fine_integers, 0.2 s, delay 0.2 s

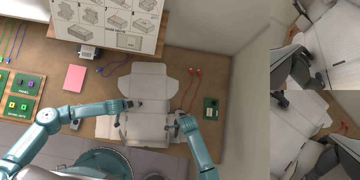R 420 -397 51, -40 1 -92, 92 1 -40, 96, tips 16 -17 121, 22 115 117, 4 111 123. L 484 -147 4, 6 18 -98, -43 89 14, 29, tips 16 -18 106, 16 -79 108, 6 -44 74. Base. Camera 292 -204 1286, 22 3 -98, 14 -99 0
41975,-39735,5136,-19783,-19993,4046,9600,1551,-1732,12060,2153,11530,11739,414,11143,12251,48426,-14739,437,-6589,29565,2483,2883,1642,-1772,10629,1577,-7935,10786,615,-4373,7441,0,0,0

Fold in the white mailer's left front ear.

40786,-39362,5275,-19983,-19572,3802,9600,1560,-1715,12067,2150,10916,12055,409,11147,12245,48571,-14336,-181,-6663,29516,2772,3002,1701,-1727,10641,1484,-8038,11095,617,-4372,7449,5,-2,0
